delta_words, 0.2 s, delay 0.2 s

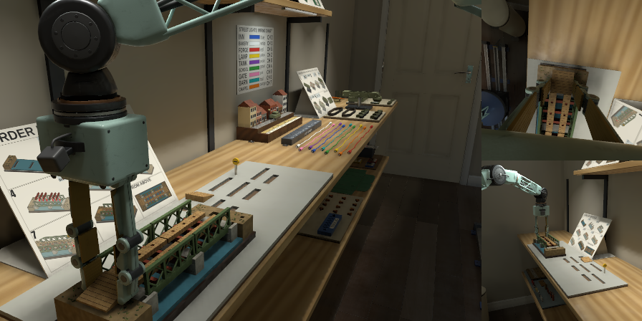R -195 332 507, 0 100 -1, -89 0 45, 57. Camera 430, 0 29 96, 100 0 0

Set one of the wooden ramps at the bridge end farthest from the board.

R down 6 close 4
